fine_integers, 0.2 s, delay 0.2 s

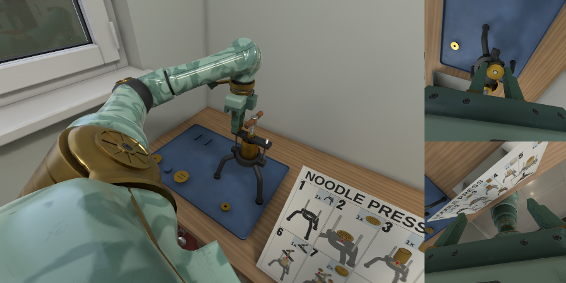R 457 2 1227, 0 0 -100, 0 -100 0, 110. L 408 476 1090, 0 0 -100, 86 51 0, 29. Base. Camera 86 74 1456, 38 66 -65, 87 -50 0
45692,210,122688,31410,8,-23,11000,40814,47580,109038,-15575,-27254,16,2909,0,0,0

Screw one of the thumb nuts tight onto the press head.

45653,183,122698,31414,8,-12,11000,40815,47520,109082,-15575,-27251,22,4009,-3,0,1
